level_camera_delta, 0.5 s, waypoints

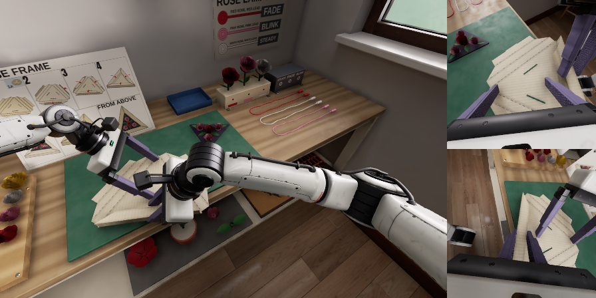R -176 469 239, -57 82 9, -14 -21 97, 28. L -215 481 360, 53 84 8, 14 0 -99, 128. Base. Head -6 46. Camera 1272, 0 72 70, 100 0 0

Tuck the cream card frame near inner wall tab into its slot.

R498506512469501495498 L500508498498500502501 B500500500
